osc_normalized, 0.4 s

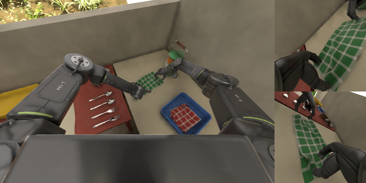R 603 -190 845, 0 -1 -100, 29 96 -1, 35, tips 13 16 104, 20 64 106, 5 64 105, -8 34 53, -18 33 48. L 465 16 846, -1 0 -100, -94 -34 1, 58, tips 13 -4 104, 20 -75 105, 5 -74 105, -8 -34 55, -18 -33 50. Base. Head 0 60. Camera 121 -1 1464, 50 0 -87, 0 -100 0

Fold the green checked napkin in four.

[0.002, 0.001, 0.025, 0.000, 0.000, 0.000, -0.29, 0.000, -0.016, 0.000, 0.000, 0.016, -0.002, 0.000, 0.013, -0.002, 0.000, -0.001, 0.007, -0.001, 0.000, 0.009, 0.002, 0.002, 0.025, 0.000, 0.000, 0.000, -0.44, 0.000, 0.000, 0.000, 0.000, 0.000, 0.000, 0.000, 0.000, 0.000, 0.000, 0.000, 0.000, 0.000, 0.000, 0.000, 0.000, 0.000, 0.000, 0.000, 0.000]
